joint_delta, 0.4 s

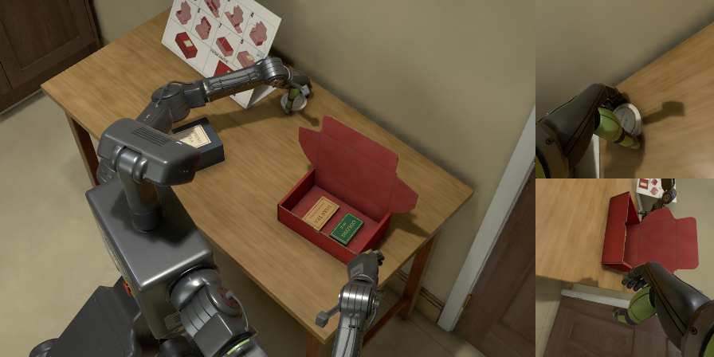R joints 39 84 -39 130 79 -42 -42, 436 -268 109, 60 -14 -79, 24 97 1, 50, tips 15 14 124, 21 79 125, 4 79 125, -12 80 122, -27 82 109. L joints 63 44 -55 67 44 -67 39, 649 386 15, 0 0 -100, -94 -34 0, 77, tips 15 3 125, 21 -86 126, 4 -90 125, -13 -85 122, -28 -88 109. Torso joints 326. Base. Camera -154 -780 1497, 31 52 -80, 85 -52 -1

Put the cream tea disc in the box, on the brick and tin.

R500501500500500500500499t500500500i500499500m500499500r500500499l500500500 L545509487509526464493480t501478501i499514499m500506499r500504500l500503500 B500500500
